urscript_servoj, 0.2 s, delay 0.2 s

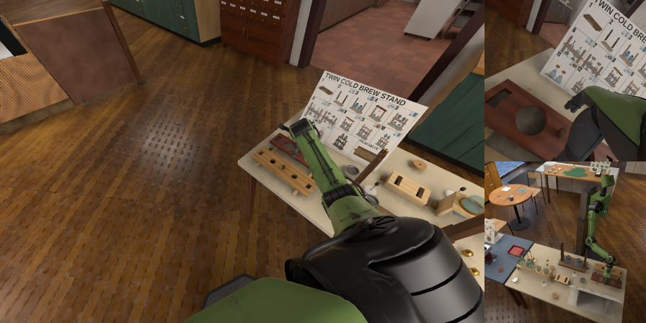R joints 21 34 72 -77 61, 526 -520 38, 0 0 -100, 35 -94 0, 96, tips 15 -12 123, 23 104 125, 6 106 125, -10 40 66. Torso joints 667. Base. Head -25 52. Camera 118 -32 685, 56 -26 -79, -42 -91 0
servoj([0.3689, 0.6019, 1.2544, -1.3510, 1.0721])
rq_move(0)
set_thumb([0.015, -0.012, 0.123])
set_index([0.023, 0.104, 0.125])
set_middle([0.006, 0.106, 0.125])
set_ring([-0.010, 0.040, 0.066])
set_torso([0.667])
set_base([0.000, 0.000, 0.0000])
set_head([-0.4369, 0.9086])

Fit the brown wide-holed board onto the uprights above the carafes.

servoj([0.3509, 0.5878, 1.2035, -1.2539, 1.0465])
set_thumb([0.015, -0.012, 0.124])
set_index([0.023, 0.105, 0.124])
set_middle([0.006, 0.107, 0.126])
set_base([0.000, 0.000, -0.0001])
